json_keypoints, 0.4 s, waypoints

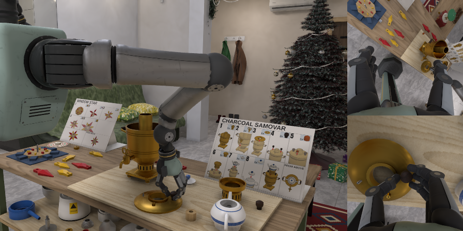R 471 -256 55, 18 -4 -98, 26 -96 9, 26, tips 0 -20 144, 23 13 145, 0 24 147, -23 14 145. L 358 346 530, 43 -6 -90, 52 -80 30, 126, tips 0 76 145, 23 -74 147, 0 -74 147, -23 -74 147. Base. Camera -381 -818 536, 82 54 -19, 55 -83 1
{"right": {"points": [449.7, -251.1, 173.4, 465.3, -234.1, 53.4, 477.3, -277.9, 57.4], "thumb": [0.0, -19.6, 144.2], "index": [23.0, 13.3, 144.8], "middle": [0.0, 23.8, 146.9], "ring": [-23.0, 14.5, 144.7]}, "left": {"points": [306.1, 353.8, 638.2, 395.4, 287.7, 552.2, 319.6, 404.5, 507.9], "thumb": [0.0, 75.8, 144.9], "index": [23.0, -74.1, 146.5], "middle": [0.0, -74.1, 146.5], "ring": [-23.0, -74.1, 146.5]}, "base": [0.0, 0.0, 0.000]}

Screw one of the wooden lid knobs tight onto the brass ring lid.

{"right": {"points": [469.3, -258.2, 176.3, 465.7, -231.1, 55.9, 481.0, -287.3, 56.8], "thumb": [0.0, -27.1, 145.2], "index": [23.0, 24.3, 146.3], "middle": [0.0, 29.3, 146.4], "ring": [-23.0, 23.8, 145.7]}, "left": {"points": [305.7, 353.3, 638.4, 395.1, 287.3, 552.5, 319.4, 404.1, 508.1]}, "base": [-0.2, -0.2, 0.000]}
